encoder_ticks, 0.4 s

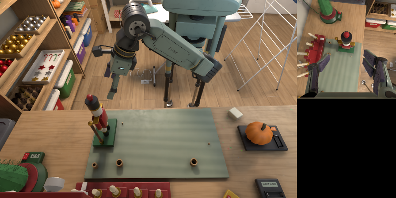R joints -16 113 53 68 75 104 4, 728 -269 1220, 16 -43 -89, -94 -35 0, 92. Torso joints 615. Camera 1089 -25 1651, -59 -18 -78, -23 97 -4
1868,3339,2652,2817,2906,3235,2093,92,615

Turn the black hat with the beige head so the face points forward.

done
